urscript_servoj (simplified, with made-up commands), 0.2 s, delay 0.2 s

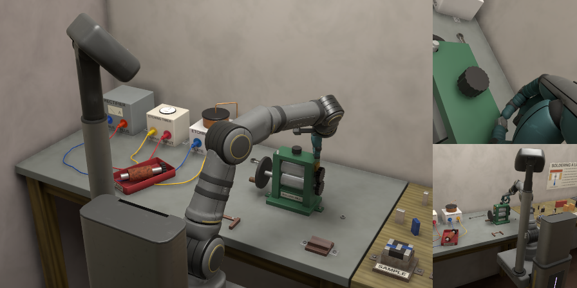R joints 2 20 -23 79 40 62 -61, 553 -86 161, 0 0 -100, 90 44 0, 4, tips 15 27 90, 15 51 92, 5 37 62. Torso joints 456. Base. Camera -874 -621 961, 76 46 -45, 51 -86 -1
servoj([0.0318, 0.3481, -0.4072, 1.3704, 0.6980, 1.0802, -1.0682])
rq_move(241)
set_thumb([0.015, 0.027, 0.090])
set_index([0.015, 0.051, 0.092])
set_middle([0.005, 0.037, 0.062])
set_torso([0.456])
set_base([0.000, 0.000, 0.0000])

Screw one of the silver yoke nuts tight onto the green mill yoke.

servoj([0.0320, 0.3477, -0.4071, 1.3712, 0.6983, 1.0797, -1.0693])
rq_move(255)
set_thumb([0.018, 0.050, 0.076])
set_index([0.020, 0.029, 0.076])
set_middle([0.005, 0.037, 0.059])
set_base([0.000, 0.000, 0.0001])
